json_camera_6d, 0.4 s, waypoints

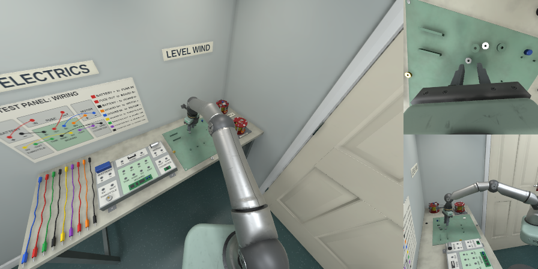R -78 -49 979, -13 62 77, 60 -57 56, 30. Head 2 45. Camera 719, 0 -70 -71
{"arm": {"position": [-0.078, -0.049, 0.979], "rotation": [-0.791, -0.535, 0.297, 0.598, -0.574, 0.559], "gripper": 0.030}, "head": [0.039, 0.792]}

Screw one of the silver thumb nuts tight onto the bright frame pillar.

{"arm": {"position": [-0.089, -0.038, 0.990], "rotation": [-0.804, -0.519, 0.289, 0.580, -0.581, 0.571], "gripper": 0.030}, "head": [0.038, 0.792]}
